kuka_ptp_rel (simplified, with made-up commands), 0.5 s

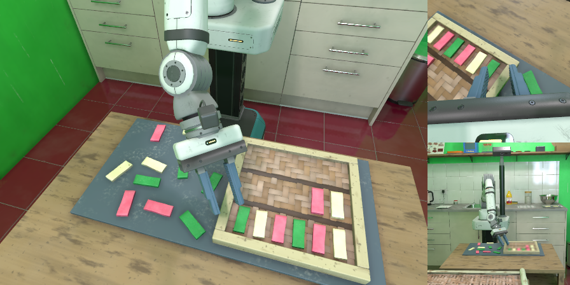R joints -14 50 95 -69 -21 49, 733 249 846, 53 48 -70, 66 -75 -1, 33. Torso joints 485. Camera 955 308 1242, -64 -23 -73, -31 95 -2

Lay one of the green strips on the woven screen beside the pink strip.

PTP_REL {A1 8.49, A2 5.59, A3 -10.57, A4 -27.76, A5 -13.59, A6 11.26}
